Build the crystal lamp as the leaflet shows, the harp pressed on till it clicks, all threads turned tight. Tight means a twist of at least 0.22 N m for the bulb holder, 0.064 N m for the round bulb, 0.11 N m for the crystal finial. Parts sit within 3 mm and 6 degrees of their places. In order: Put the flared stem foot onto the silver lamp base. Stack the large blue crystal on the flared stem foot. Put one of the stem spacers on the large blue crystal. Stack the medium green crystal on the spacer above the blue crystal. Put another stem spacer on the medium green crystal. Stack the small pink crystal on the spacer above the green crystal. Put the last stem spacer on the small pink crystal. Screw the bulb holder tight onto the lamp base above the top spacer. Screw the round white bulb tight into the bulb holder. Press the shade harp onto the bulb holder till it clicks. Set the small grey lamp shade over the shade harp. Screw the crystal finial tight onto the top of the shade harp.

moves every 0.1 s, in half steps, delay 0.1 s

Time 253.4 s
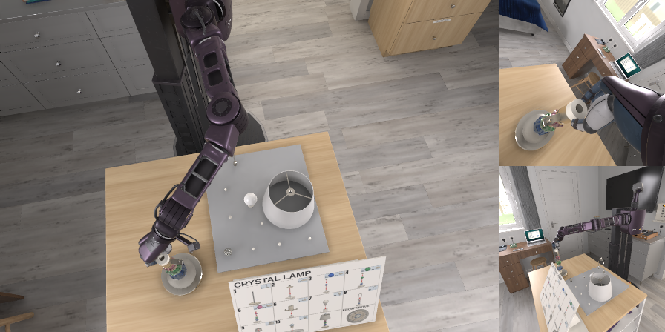C565 R435742300500600500418500443015t509519604i513558605m506536555r492533550l482533545e482688375

hold
hold
R499498503501494502500t501499500
R499498503500464500500
R502498504500430500500e480432499
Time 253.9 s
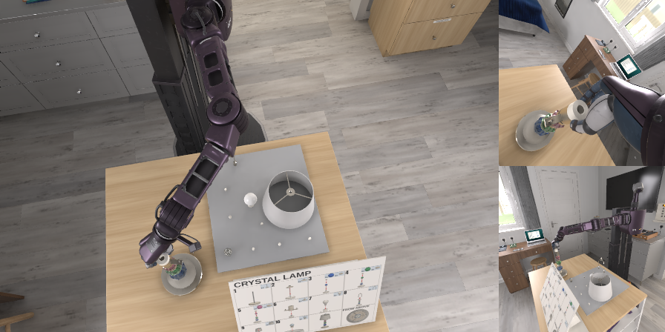C565 R436742299500600500419500442021t510516604i513562605m506536557r492533551l482533546e482688375

R500498504500414500500
R498498505500412500500t501500500i500501500m500500502r500500502l500500501
R497500503500408500500t502499500m500500504
R502500504500400500500i500502500m500500504l500500501
R503500503500394500500t502505501i500496501m500501504r500500503l500500503
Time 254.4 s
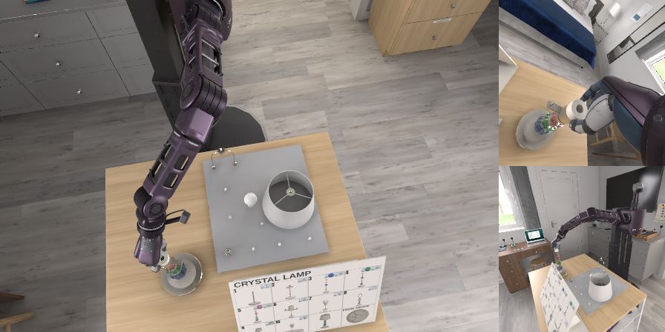C565 R435742299501600501485501401022t511515604i513563605m506536560r492533553l482533547e469671375

R503498501498390501500t501505501
R501498502498400501500i500496500m500500501
R504502505500436500500t500501499i500498499
R505502507500486500500t500509498i501492498m500500499r500501499l500500499
R504496505500544500500t501514496i502485496m500500497r500500497l501500498
